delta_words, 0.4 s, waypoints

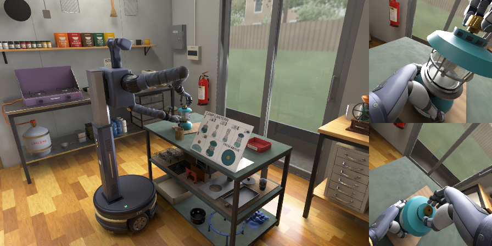R -5 540 1917, 1 100 -1, 73 0 68, 36, tips 15 21 124, 21 73 125, 4 73 125, -13 73 121, -28 75 109. L -14 716 1921, 77 57 -29, -35 0 -94, 96, tips 16 20 119, 22 -111 121, 4 -113 123, -12 -110 120, -28 -102 103. Base. Camera 1503, 0 35 94, 100 1 0

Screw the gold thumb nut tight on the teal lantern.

R right 1 down 1 ccw 33 tipleft 1 close 1t500500500i500500500r500500500l500500500 L down 1 tipaway 0t494494501i500503501m501508501r501505501l500500500 B500500500
